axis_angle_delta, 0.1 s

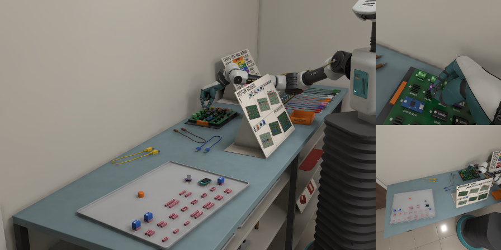R 527 -614 82, 28 22 -93, 66 -75 3, 1, tips 16 35 124, 16 58 125, 7 45 63, -10 43 56, -22 42 51. Base. Camera 1340 1479 722, -31 -90 -31, -95 32 0

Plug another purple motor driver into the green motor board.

position: 0.1 0.3 -0.9; rotation: -0.74 -0.53 0.41 0.2; gripper: 0.0; thumb: 0.3 1.3 -0.4; index: 0.2 -1.2 -0.5; middle: 0.0 0.0 0.0; ring: 0.0 0.0 0.0; little: 0.1 0.0 0.1
base: 0.0 0.0 0.0
